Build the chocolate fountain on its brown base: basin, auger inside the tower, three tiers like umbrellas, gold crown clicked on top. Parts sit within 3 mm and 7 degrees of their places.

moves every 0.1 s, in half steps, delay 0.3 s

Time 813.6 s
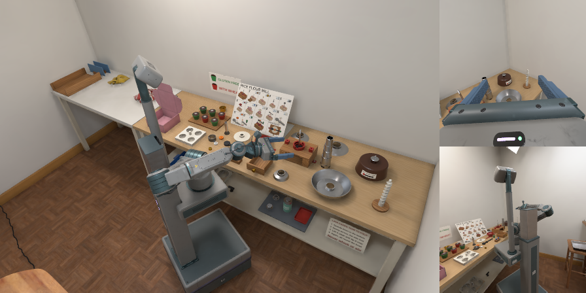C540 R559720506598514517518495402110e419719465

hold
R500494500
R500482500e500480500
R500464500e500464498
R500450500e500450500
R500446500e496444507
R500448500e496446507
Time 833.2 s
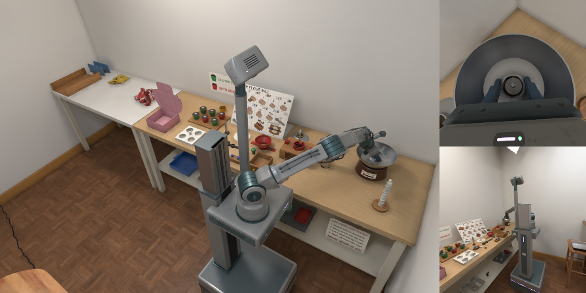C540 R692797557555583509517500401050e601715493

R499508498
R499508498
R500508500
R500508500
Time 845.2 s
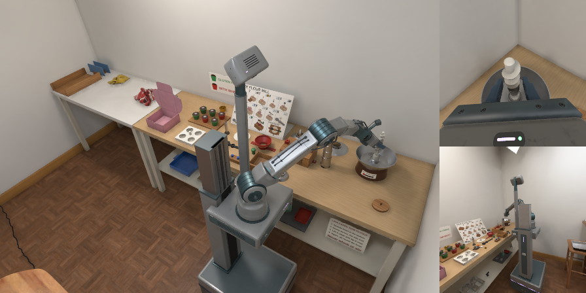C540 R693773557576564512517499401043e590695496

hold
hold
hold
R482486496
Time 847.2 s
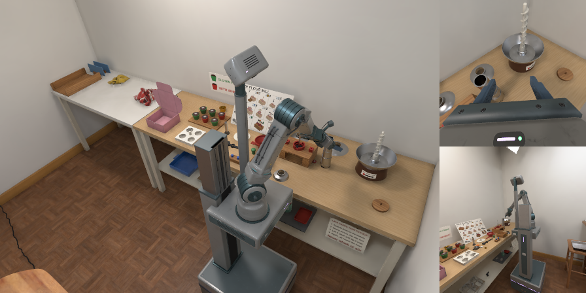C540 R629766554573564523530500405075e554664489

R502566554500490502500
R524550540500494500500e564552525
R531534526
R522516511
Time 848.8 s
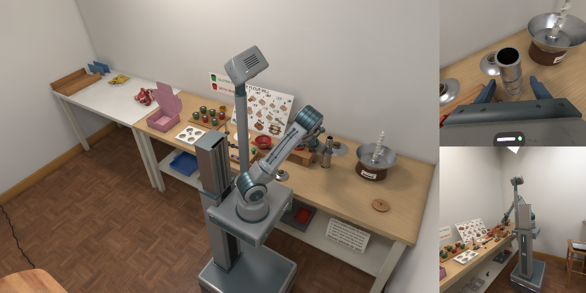C540 R629789575570564531541500409075e576681501

hold
hold
R500500500500500500460
R500500498500500500460
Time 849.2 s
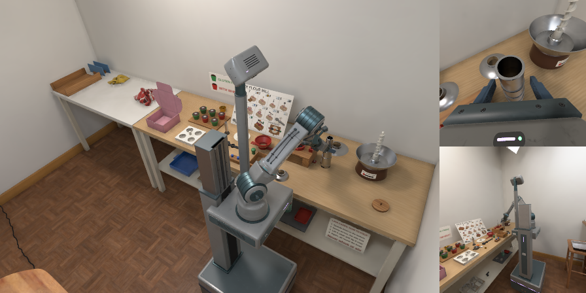C540 R633789577570564532542500409075e578683503

R500500500500500500460
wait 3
R500498498500500500460
R500500498500500500460
R500496500500500500490
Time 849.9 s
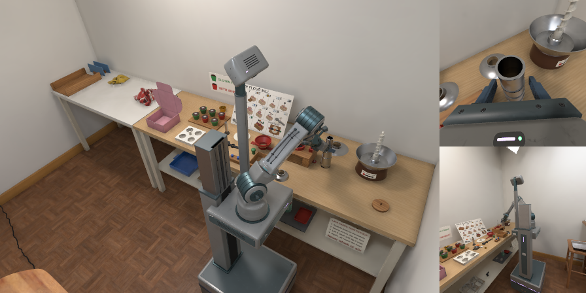C540 R633789577570564532542500409054e578683503

R498480500500500500490
R500460500500500500490
R504432499
R510410500500502498500
R520398501500506498500
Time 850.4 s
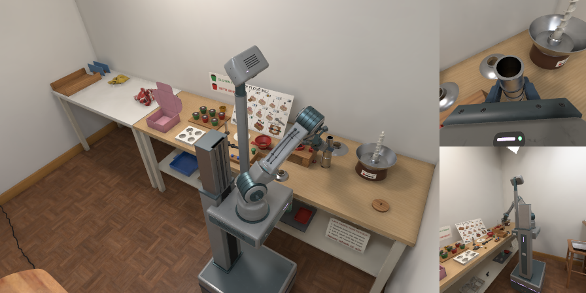C540 R633788577570564532542500409043e577683502

R530398503500510500500
R540400505500510500500
R542402506500510500500
R543404502500512498500
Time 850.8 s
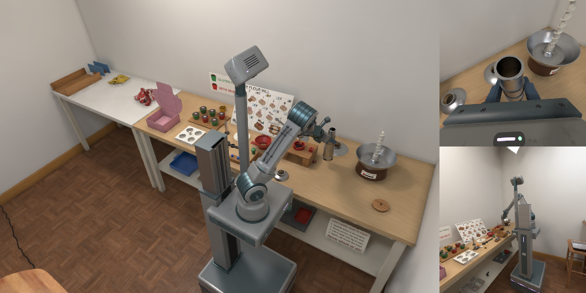C540 R634774577570564531541500409043e567674499

R545402502500512498500
R544404504500510500500
R542404504502510500500
R543404502502512500500
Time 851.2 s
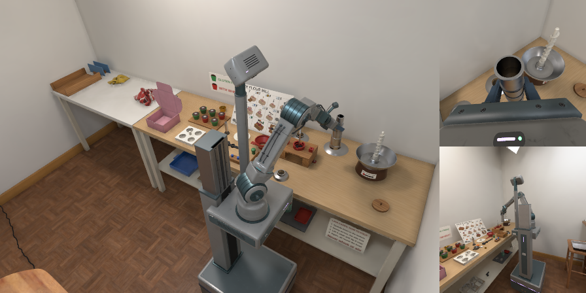C540 R643752577572564525533500405043e561669498

R542404504500512498500
R542406504500510498500
R540412503500510498500
R533428501500508500500
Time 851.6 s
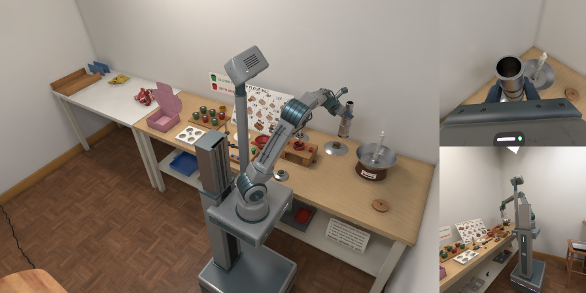C540 R652732578574565519525500403043e561669496

R522452501500506500500
R510474502
hold
hold
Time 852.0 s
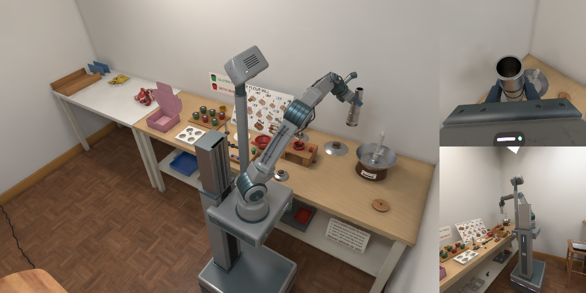C540 R661715578575565514518500402043e565672499

hold
hold
R515498487
R537498474
R564500455
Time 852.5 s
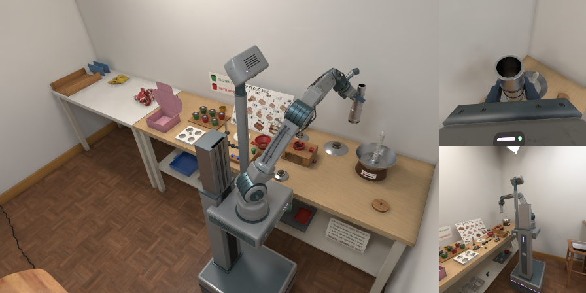C540 R662712579575565513517500401043e565672500

R579500444
R589500436500500498500
R589502436e549532476
R579514444
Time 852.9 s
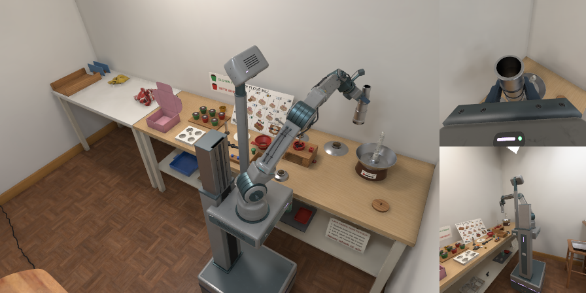C540 R669712574575565513517500401043e568674498

R567528452
R544550469
R525572481
R510592494
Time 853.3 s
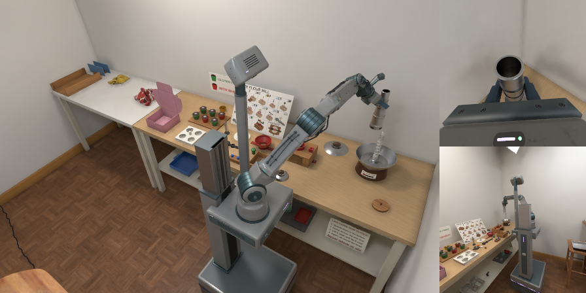C540 R686714562575564513517500401043e578680493

R503598497
R498600500
R498602500
R498600500
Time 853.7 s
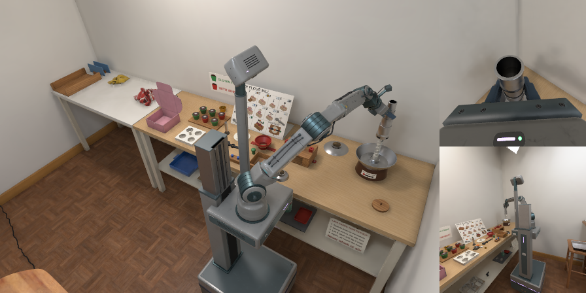C540 R693728557576564513517500401043e582684491

R498596500
R498576500
R498554500
R498526500
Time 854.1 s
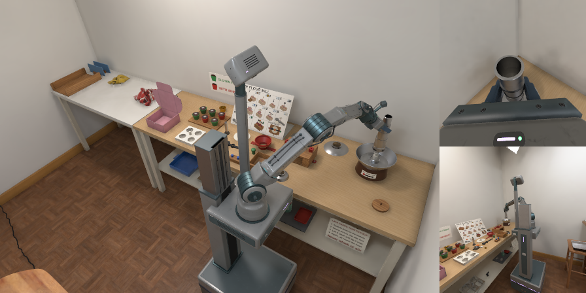C540 R693749557576564513517500401043e584687494

hold
R500498500
hold
hold
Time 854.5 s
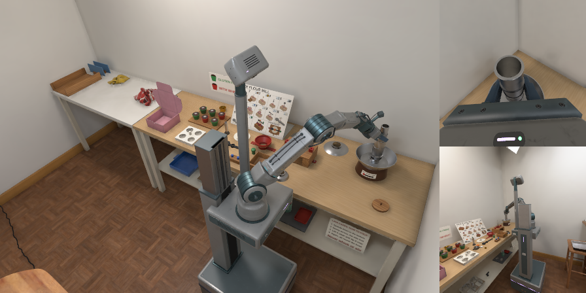C540 R693761557576564513517500401043e586689496

R498498500
hold
hold
hold
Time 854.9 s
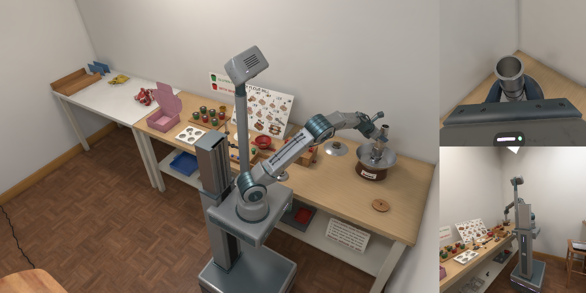C540 R693761557576564513517500401043e586690496

hold
R498500500
R498504500
R498508500
R498510500
R499510498
R499510498e507506497
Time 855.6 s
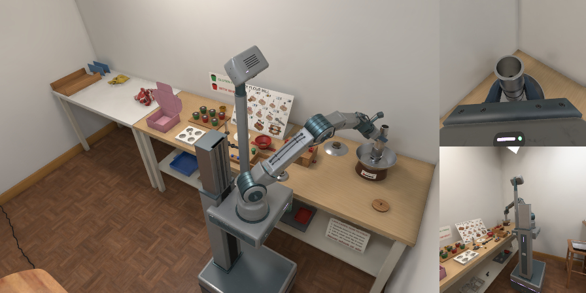C540 R693762557576564513517500401043e586690496

R500510498
R500512498
R498510501
R498510501
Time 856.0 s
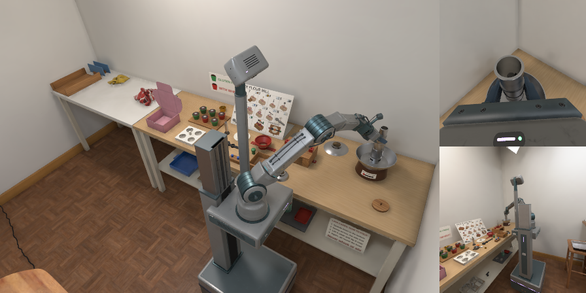C540 R693764557576564513517500401043e586690497

R500510500
R500510498
R499510498
R498510500
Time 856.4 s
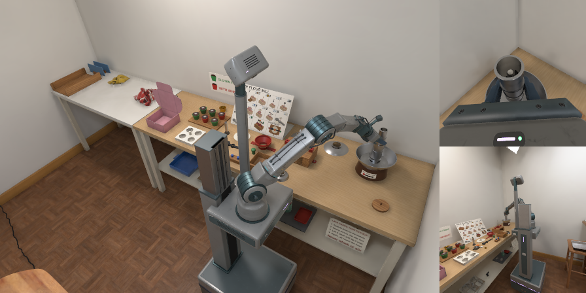C540 R693767557576564513517500401043e587691497

hold
R500504500
hold
hold
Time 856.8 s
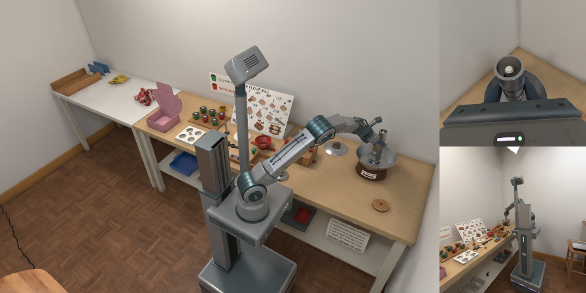C540 R692769557576564513517500401043e587692497

R500502500
R500500500500500500518
hold
hold
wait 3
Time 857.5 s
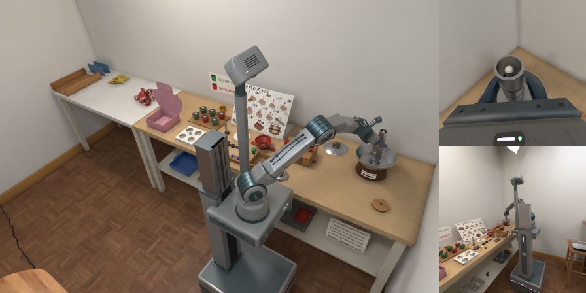C540 R693769557576564513517500401061e587692497

R482486496
R464470494
R442454493
R431458498500498502500
R428482518500494502500
R436510539500488502525
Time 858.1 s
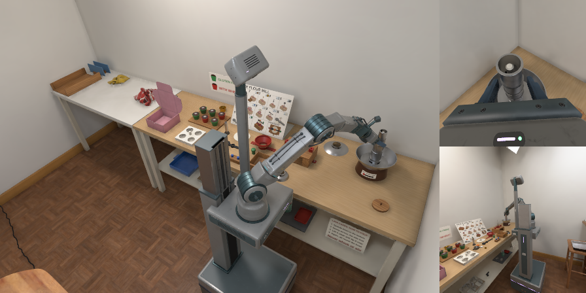C540 R689766556576564513517500401061e585689497

R441542560500484502500
R446562572500482502500
R445572578497480503500
R447572580497480503500e521532534
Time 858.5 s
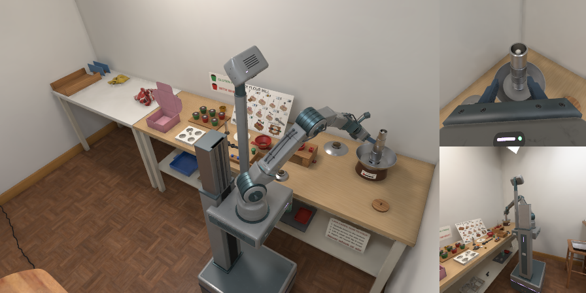C540 R676762560575564516521500402067e576680496

R447572580500480502500
R447572580500480502500
R447572578500480502500
R447568580500480502500
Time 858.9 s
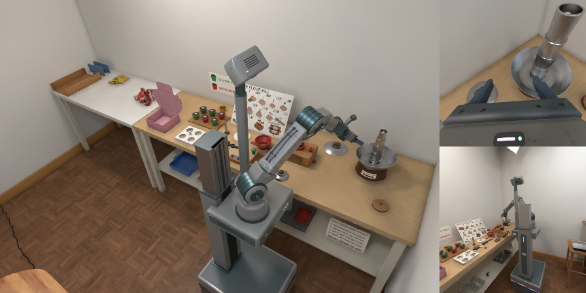C540 R665775575571566525534499406086e579684504

R451570577500480502500
R461568573500482502500
R480560559500486502500
R498548543
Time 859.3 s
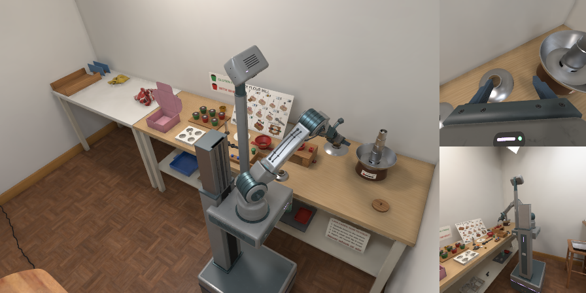C540 R654790591566567535547499412086e583693512

R511538531500496500500
R516534526
R519530523502498500500
R521526517
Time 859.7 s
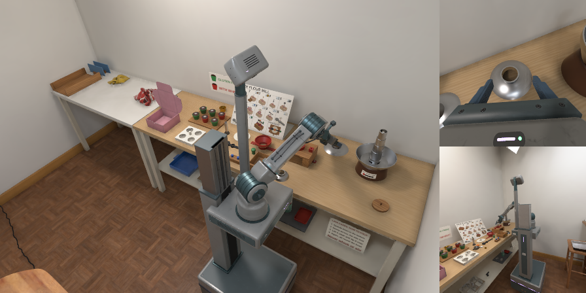C540 R649803604561568540555500417086e586704519

R514514509
R505504503
hold
hold
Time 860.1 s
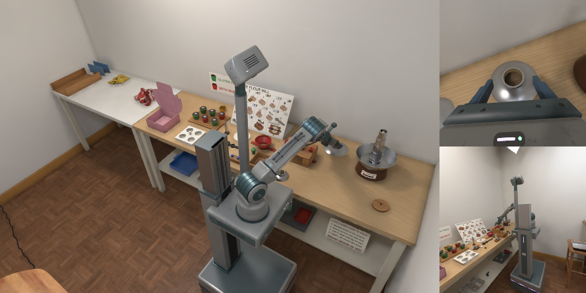C540 R653809609560568541557500418086e588712523

hold
R509510506
R520522513
R525530518
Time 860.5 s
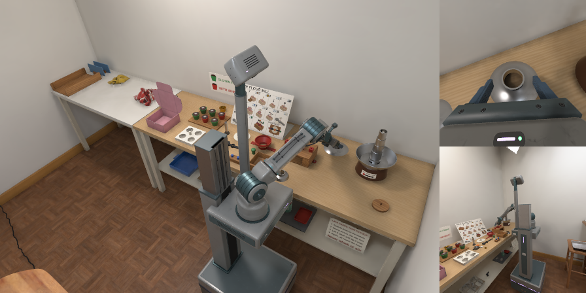C540 R653810609560568541557500418086e588713524

R521526515
R512514509
hold
hold
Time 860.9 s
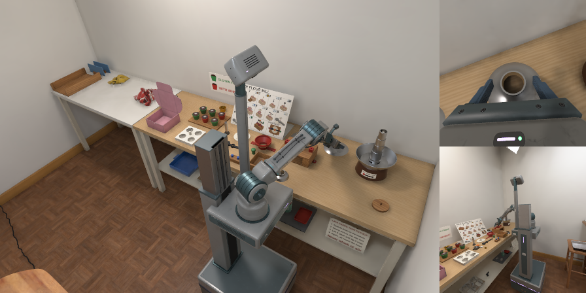C540 R657814612560568541557500418086e589718526

hold
hold
R500500498500500500460
R500500498500500500460
R500500500500500500460
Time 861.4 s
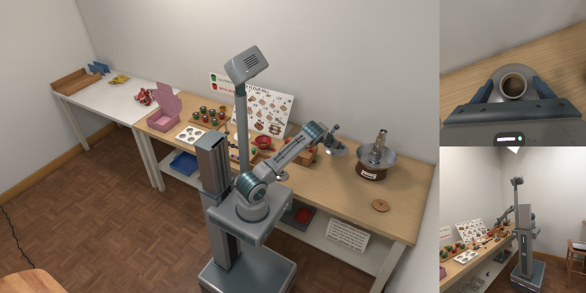C540 R658816613560568541557500418086e589720527

R500500500500500500490
R500496500500500500490
R500480500500500500490
R500458498
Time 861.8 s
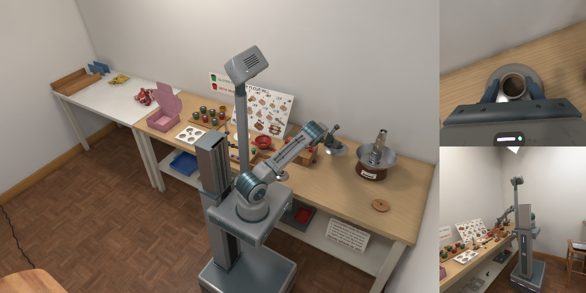C540 R658816613560568541557500418057e589720527

R501428494500502500500e490452483
R507408485500504500500
R515398473500510500500
R523398462500514500500
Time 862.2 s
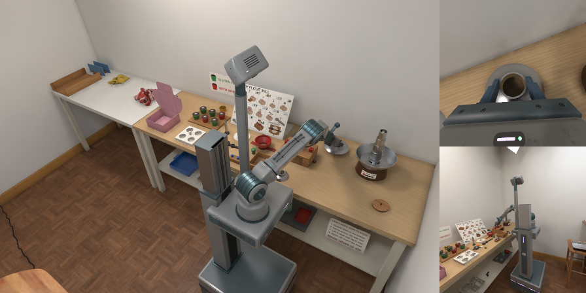C540 R658810612560568541557500418057e589718527

R527402455500518500500
R527404453500518500500
R528406451500518500500
R530404451500518500500
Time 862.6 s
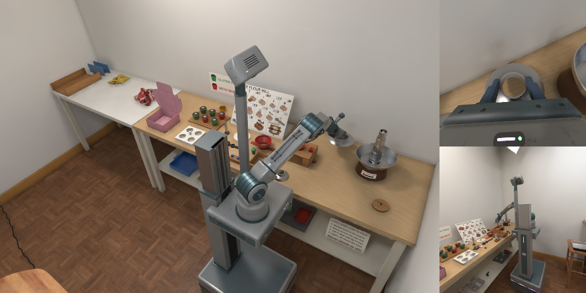C540 R662790607563568537550500413057e586705522

R530404451500520500500
R530404451500520500500
R528406451500518500500
R530406451500518500500
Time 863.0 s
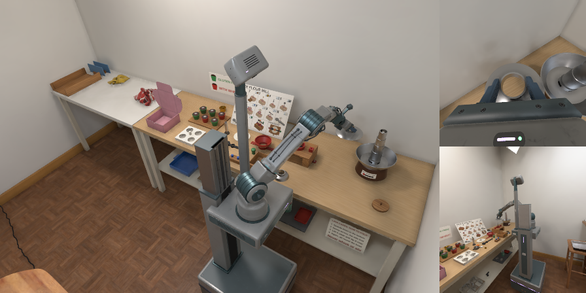C540 R667773598567568529540500408057e583695514

R527408453500518500500
R526412457500518500500
R521428464500514500500
R514450475498510500500
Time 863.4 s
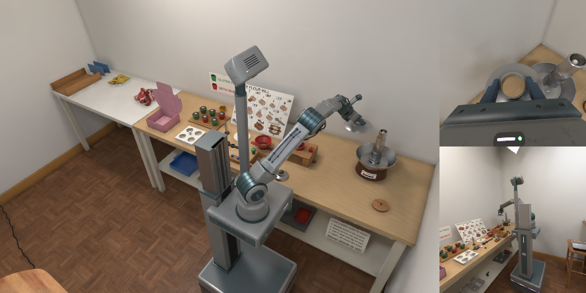C540 R674752587570568519526500403057e580689508

R507476487
hold
hold
hold
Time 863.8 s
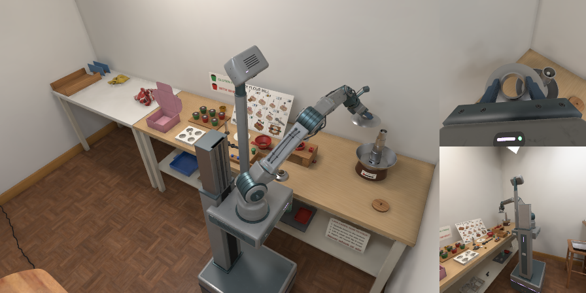C540 R678739580572569512517500401057e579686506

hold
R510500484
R520500466
R534500442
R543500428e517498453
R549502421e518500449
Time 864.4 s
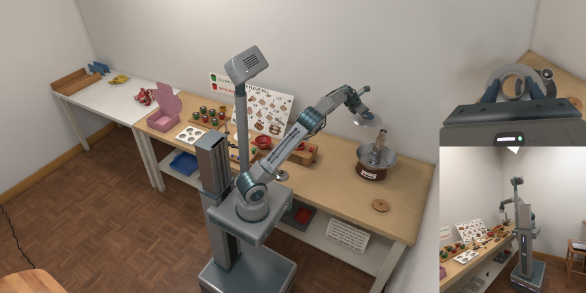C540 R679739579572568512517499401057e579686506

R547508422e517504455
R536520441
R524534460
R513558478
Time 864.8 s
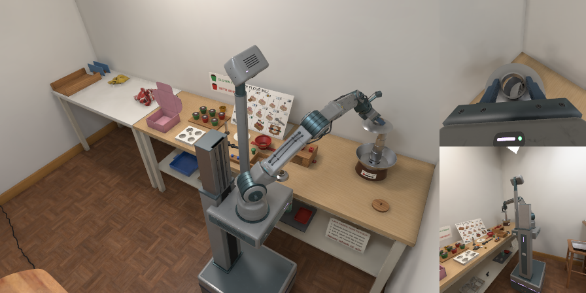C540 R688739564572568512517500401057e582685497

R504578491
R500588498
R500584502
R500568500
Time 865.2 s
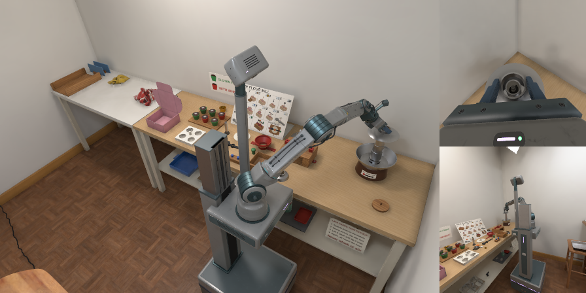C540 R692748556572568512517500401057e584687493

R498548500
R499522498
hold
R500500500
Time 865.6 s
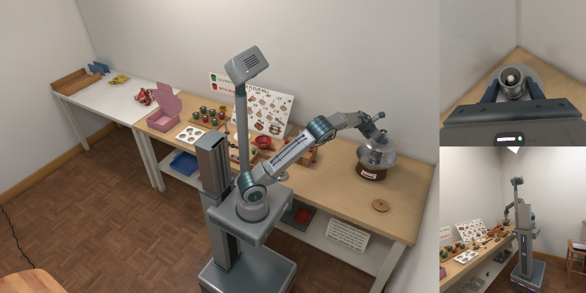C540 R692764557572568512517499401057e587691495

hold
hold
hold
hold
hold
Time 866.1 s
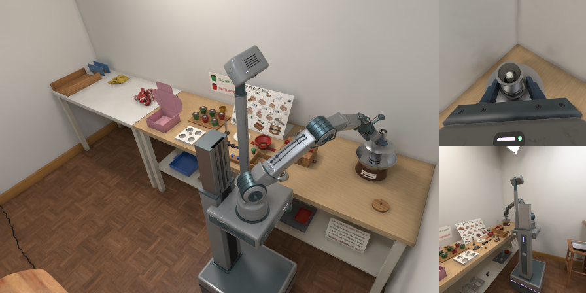C540 R692766556572568512517500401057e588692496

R498500500
R498504501
R497508503
R498510501
R498510500
R498510500
R500512500
R500512500
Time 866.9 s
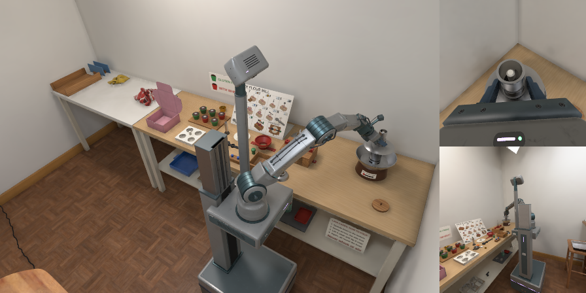C540 R692767557572568512517499401057e588692497

R500510498
R500510500
R500510500
R500510500
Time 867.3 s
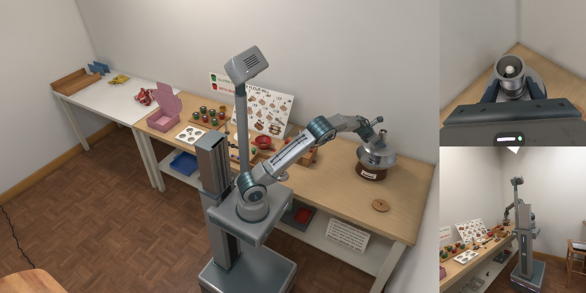C540 R692770557572569512517499401057e588693497

R500510500
R500512500
R500512500
R500512500
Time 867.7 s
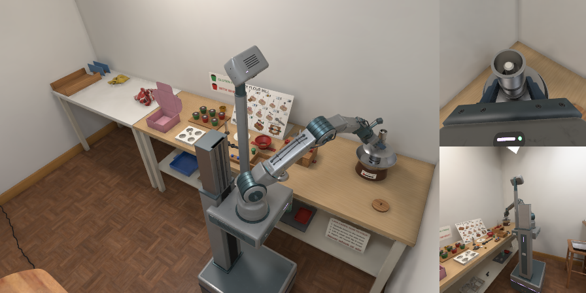C540 R692772557572568512517499401057e588694498

R498510500
R498510500
R500510500
R500512500
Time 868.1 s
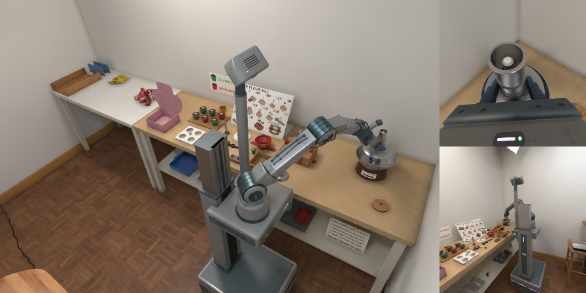C540 R692775557572568512517499401057e589695499

R500510500
R500510500
R500508498
R500504498
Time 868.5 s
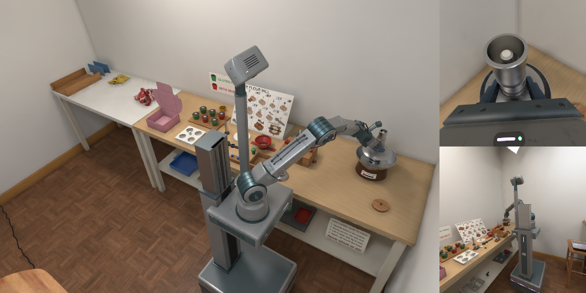C540 R692777557572568512517499401057e589696500

hold
R500502498500500500500
hold
hold
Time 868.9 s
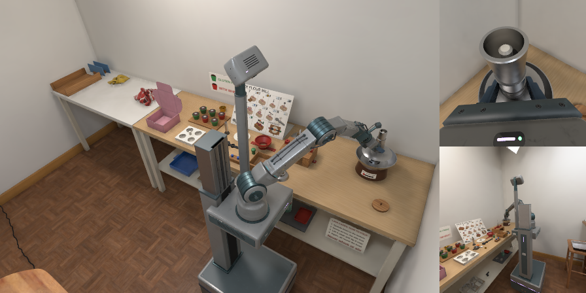C540 R692778557572568512517500401057e590696500

hold
R500502500500500500518
R500500500
hold
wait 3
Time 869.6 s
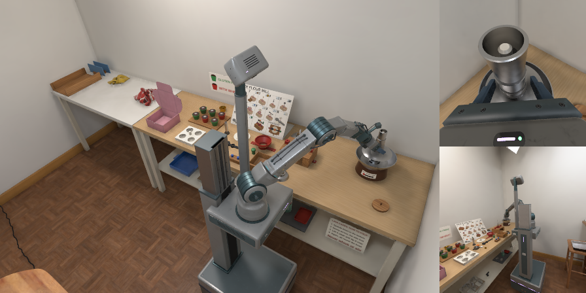C540 R692779557572568512517500401075e590696500

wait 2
R484486496
R466468494
R442446495
R426436501500498502504
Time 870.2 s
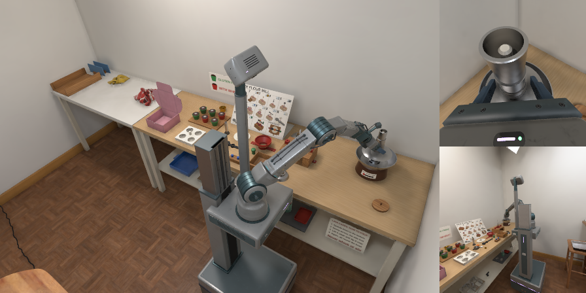C540 R692778557572568512517500401075e589696500

R417438524497494503500
R415446546497490505500
R419456567497486505500
R423460575496484507500
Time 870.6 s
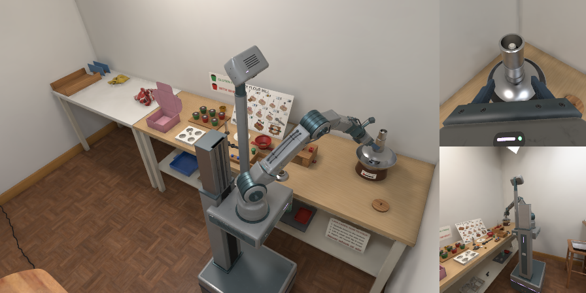C540 R680767557572568513518500402079e581685498

R422464579496482507500
R422464579496482507500
R422464579496482507500
R422462581496484507500e490496510
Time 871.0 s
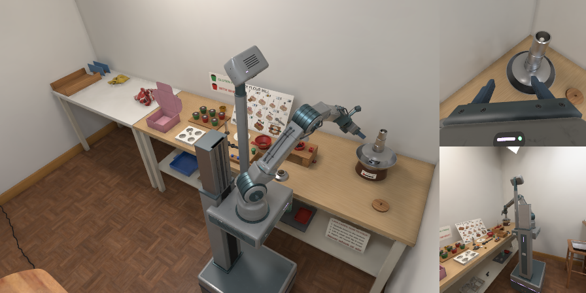C540 R663758570567572518528498404079e573678498

R422464579498484508500
R424464579498484508500
R424464579497482505500
R422464581497482505500
